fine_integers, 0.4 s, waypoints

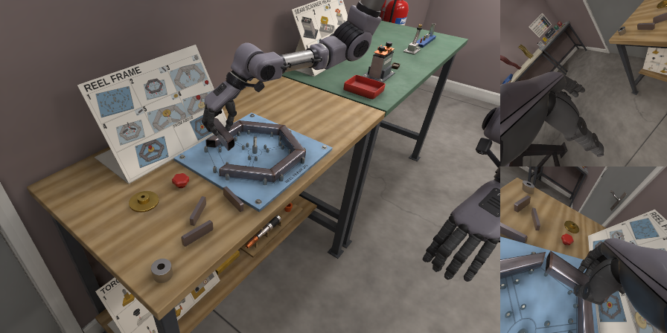R 536 -359 959, 0 0 -100, 99 -10 0, 24, tips 14 27 124, 22 65 125, 5 66 125, -12 43 55, -28 40 51. L 416 313 1035, 0 0 -100, -100 0 0, 96, tips 15 12 123, 26 -105 124, 5 -106 125, -16 -106 122, -40 -102 103. Base. Camera 951 479 1546, -42 -67 -62, -85 52 1
53552,-35851,95911,-23262,-21041,-2,2374,1423,2667,12408,2210,6530,12497,500,6553,12519,-1178,4287,5541,-2769,3988,5069,41581,31262,103488,-22203,22196,24,9600,1501,1196,12309,2592,-10541,12444,500,-10617,12530,-1612,-10633,12168,-3972,-10201,10319,0,0,0

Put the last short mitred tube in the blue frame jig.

56249,-34307,93071,-24407,-19830,-21,1005,1879,6222,10924,2013,4661,11807,500,4685,11699,-1157,4207,5597,-2726,3905,5130,41582,31218,103527,-22215,22214,8,9600,1501,1194,12310,2592,-10540,12445,500,-10616,12531,-1612,-10633,12168,-3972,-10201,10319,4,14,-3
